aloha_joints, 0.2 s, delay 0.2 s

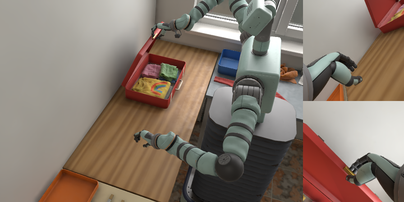R joints 117 78 -120 119 39 -55 120, 580 -252 339, 45 -1 -90, 90 0 45, 13, tips 12 26 104, 17 52 105, 3 52 105. L joints -3 82 -23 121 10 -21 74, 431 348 142, 36 -11 -92, -88 28 -38, 25, tips 12 -20 104, 18 -59 105, 3 -58 105. Torso joints 250. Base. Camera 146 1166 1171, 22 -71 -67, -94 -33 4
[-0.044, 1.439, -0.399, 2.111, 0.174, -0.369, 1.298, 0.31, 0.012, -0.020, 0.104, 0.018, -0.059, 0.105, 0.003, -0.058, 0.105, 2.046, 1.359, -2.089, 2.077, 0.681, -0.961, 2.100, 0.16, 0.012, 0.026, 0.104, 0.017, 0.052, 0.105, 0.003, 0.052, 0.105, 0.250, 0.000, 0.000, 0.000]

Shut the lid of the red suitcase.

[-0.044, 1.439, -0.399, 2.111, 0.174, -0.369, 1.298, 0.31, 0.013, -0.021, 0.104, 0.018, -0.059, 0.105, 0.003, -0.058, 0.105, 1.962, 1.413, -2.058, 2.202, 0.538, -1.094, 2.239, 0.16, 0.012, 0.026, 0.104, 0.017, 0.052, 0.105, 0.003, 0.052, 0.105, 0.250, 0.000, 0.000, 0.000]
